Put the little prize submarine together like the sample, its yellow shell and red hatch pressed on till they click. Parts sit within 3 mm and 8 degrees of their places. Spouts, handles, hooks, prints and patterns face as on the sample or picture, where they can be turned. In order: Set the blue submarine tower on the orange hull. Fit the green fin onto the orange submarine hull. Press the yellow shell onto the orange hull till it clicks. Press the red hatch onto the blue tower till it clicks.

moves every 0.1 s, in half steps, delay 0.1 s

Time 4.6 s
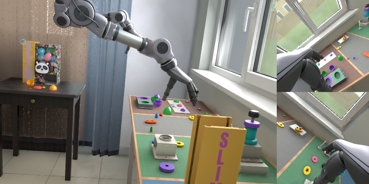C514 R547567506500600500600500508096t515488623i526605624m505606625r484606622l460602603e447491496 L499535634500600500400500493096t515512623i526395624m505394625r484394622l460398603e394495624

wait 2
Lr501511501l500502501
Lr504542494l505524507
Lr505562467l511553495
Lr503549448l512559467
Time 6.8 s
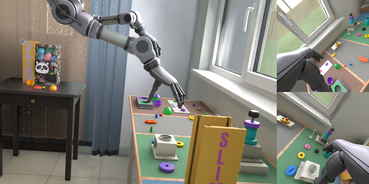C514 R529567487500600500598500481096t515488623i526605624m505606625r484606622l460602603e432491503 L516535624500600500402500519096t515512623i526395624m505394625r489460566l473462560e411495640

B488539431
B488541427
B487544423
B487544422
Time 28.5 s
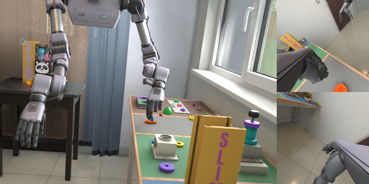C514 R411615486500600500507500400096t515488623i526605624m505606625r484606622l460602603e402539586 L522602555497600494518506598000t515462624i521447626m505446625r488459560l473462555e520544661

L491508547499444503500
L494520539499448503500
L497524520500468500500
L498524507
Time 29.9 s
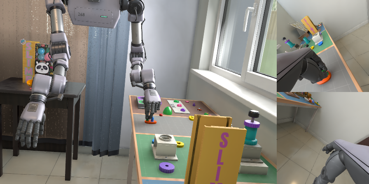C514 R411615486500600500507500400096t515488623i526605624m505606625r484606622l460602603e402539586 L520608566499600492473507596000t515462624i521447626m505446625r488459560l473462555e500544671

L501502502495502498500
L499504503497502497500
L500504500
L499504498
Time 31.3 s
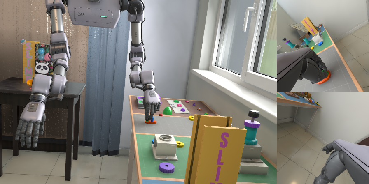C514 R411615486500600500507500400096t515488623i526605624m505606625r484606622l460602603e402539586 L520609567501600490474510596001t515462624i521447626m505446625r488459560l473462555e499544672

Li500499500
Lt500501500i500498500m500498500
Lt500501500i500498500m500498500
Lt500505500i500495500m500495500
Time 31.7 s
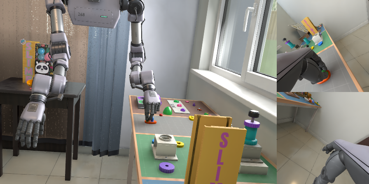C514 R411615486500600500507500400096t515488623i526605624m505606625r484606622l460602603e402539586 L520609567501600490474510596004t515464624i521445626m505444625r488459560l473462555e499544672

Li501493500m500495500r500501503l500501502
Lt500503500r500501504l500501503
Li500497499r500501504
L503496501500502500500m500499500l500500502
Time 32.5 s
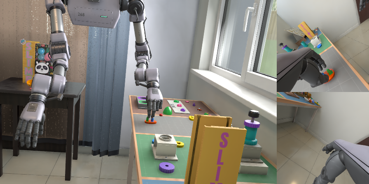C514 R411615486500600500507500400096t515488623i526605624m505606625r484606622l460602603e402539586 L524605569500600490491510599024t515473624i522433625m505434625r489460566l473462559e509541674

L574494540504560499500
L573496538502560499500
L564498533502552499500
L554498528502542499500
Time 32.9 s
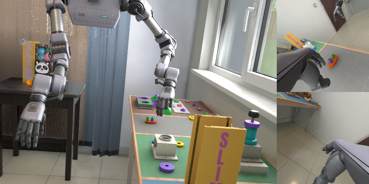C514 R411615486500600500507500400096t515488623i526605624m505606625r484606622l460602603e402539586 L540604577498600493535508593042t515482624i523425625m505424625r489460566l473462559e546520674

L544500525502536499500
L546502525504536499500
L546500525504536499500
L543498522502534499500
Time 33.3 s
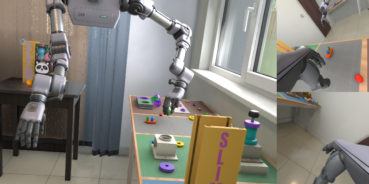C514 R411615486500600500507500400096t515488623i526605624m505606625r484606622l460602603e402539586 L550604583498600495560505580043t515482624i523425625m505424625r489460566l473462559e565501662

L547498527504540499500
L561498534504552499500
L571498539504558499500
L574498540504560499500
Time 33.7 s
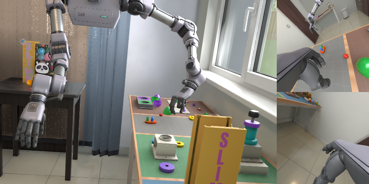C514 R411615486500600500507500400096t515488623i526605624m505606625r484606622l460602603e402539586 L563603589499600496583503556043t515482624i523425625m505424625r489460566l473462559e570495653

L573500542504560499500
L573502542504560499500
L567510540505558496500
L551522531505552496500
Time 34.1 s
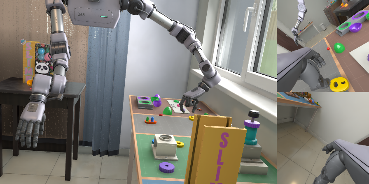C514 R411615486500600500507500400096t515488623i526605624m505606625r484606622l460602603e402539586 L579603598499600498599501515043t515482624i523425625m505424625r489460566l473462559e568503649

L530528521506538498500
L510526509
L499520503
L499512503502502499500
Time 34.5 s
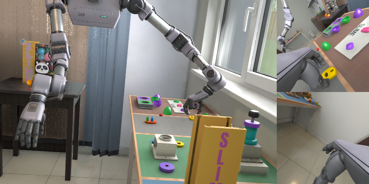C514 R411615486500600500507500400096t515488623i526605624m505606625r484606622l460602603e402539586 L584608601500600500600500493043t515482624i523425625m505424625r489460566l473462559e562514643

hold
hold
hold
hold
hold
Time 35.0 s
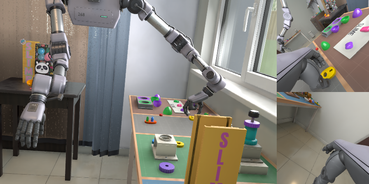C514 R411615486500600500507500400096t515488623i526605624m505606625r484606622l460602603e402539586 L584609601500600500600500492043t515482624i523425625m505424625r489460566l473462559e561516642

L498506501
L498512501
L498518501
L499518498t500497500i500502500m500502500
L499514498t500494500i500505500m500505500
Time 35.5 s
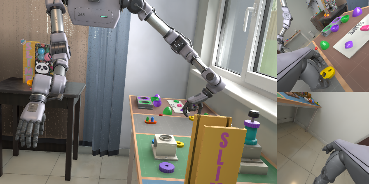C514 R411615486500600500507500400096t515488623i526605624m505606625r484606622l460602603e402539586 L584611602500600500600500492043t515482624i523425625m505424625r489460566l473462559e560518640

L502508499t500494500m500505500
Lt500495500i500505500m500505500
Lt500496500i500505500m500505500
Lt501500500i500501500m500501500
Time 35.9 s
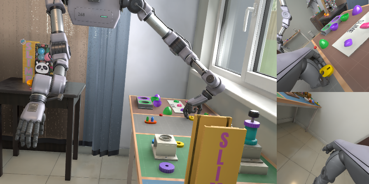C514 R411615486500600500507500400096t515488623i526605624m505606625r484606622l460602603e402539586 L584613601500600500600500492032t515477625i523429625m505429625r489460566l473462559e559520638

Lt501495499i500502499m500501499r500500499
Lt501490498i500503499m500503499r500500497l500500498
Lt501487497i500505499m500505498
Lr500500497l500500497
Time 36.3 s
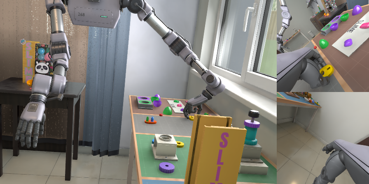C514 R411615486500600500507500400096t515488623i526605624m505606625r484606622l460602603e402539586 L584613601500600500600500492031t515476624i523430625m505430625r489460565l473462559e559520639

Li499507498m500506498r500500497
Lt500489498i499507499r500500497l500500498
Lr500500497l500500498
L500498500
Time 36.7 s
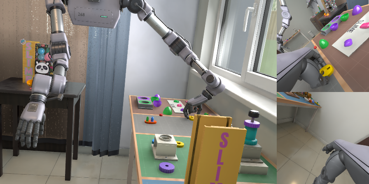C514 R411615486500600500507500400096t515488623i526605624m505606625r484606622l460602603e402539586 L584613601500600500600500492030t515475624i523430625m505431625r489460561l473462556e559520639

L500492500t501488497r500499497l500499498
L497484499500496500500
L489476494500482500500
L475470486500468500500r500499499l500499498
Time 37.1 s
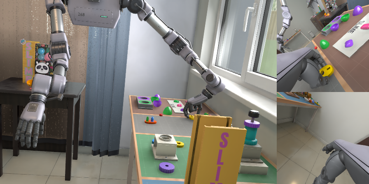C514 R411615486500600500507500400096t515488623i526605624m505606625r484606622l460602603e402539586 L584611601500600500600500494030t514475624i522431626m505431625r488459557l473462553e560518640

L456472475500456500500
L439480464498446501500
L431488461498442501500r500499499l500499499
L429490461499442503500
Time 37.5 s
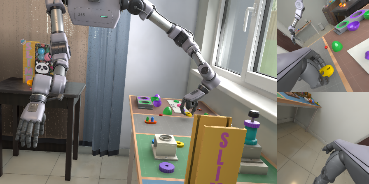C514 R411615486500600500507500400096t515488623i526605624m505606625r484606622l460602603e402539586 L575606596501600500597499524030t514475624i522431626m505431625r488458557l472461551e566506650

L428488460499442503500
L431490461498444501500
L437492465498448501500
L443492469498452501500
